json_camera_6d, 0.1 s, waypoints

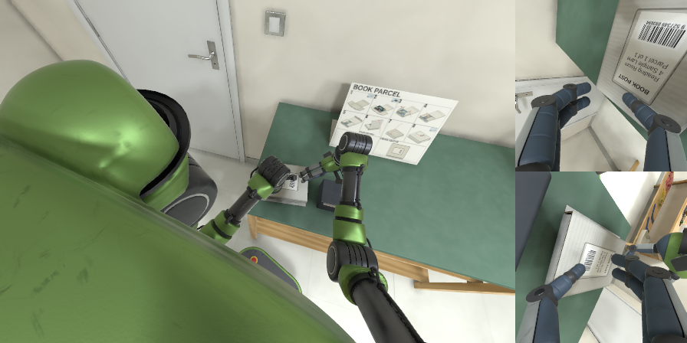R 197 26 784, -68 47 56, -66 -6 -75, 38, tips 0 -32 147, 12 23 147, -12 23 147. L 60 -4 812, 3 -32 95, 6 95 32, 46, tips 0 40 147, 12 -23 147, -12 -23 147. Base. Camera 809, 0 -49 -87
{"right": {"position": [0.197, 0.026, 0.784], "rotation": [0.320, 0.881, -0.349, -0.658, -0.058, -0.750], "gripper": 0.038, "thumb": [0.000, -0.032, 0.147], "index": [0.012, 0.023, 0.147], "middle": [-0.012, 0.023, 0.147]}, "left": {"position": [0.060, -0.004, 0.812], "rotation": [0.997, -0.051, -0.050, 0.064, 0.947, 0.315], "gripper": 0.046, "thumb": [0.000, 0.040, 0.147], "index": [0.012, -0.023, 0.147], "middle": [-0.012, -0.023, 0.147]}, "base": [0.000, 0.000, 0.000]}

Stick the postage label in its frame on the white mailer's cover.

{"right": {"position": [0.217, 0.027, 0.758], "rotation": [0.333, 0.905, -0.264, -0.640, 0.012, -0.768], "gripper": 0.030, "thumb": [0.000, -0.024, 0.146], "index": [0.012, 0.023, 0.147], "middle": [-0.012, 0.023, 0.147]}, "left": {"position": [0.020, -0.014, 0.795], "rotation": [0.995, -0.085, 0.061, 0.050, 0.899, 0.434], "gripper": 0.031, "thumb": [0.000, 0.024, 0.145], "index": [0.012, -0.023, 0.146], "middle": [-0.012, -0.023, 0.147]}, "base": [0.000, 0.000, -0.001]}
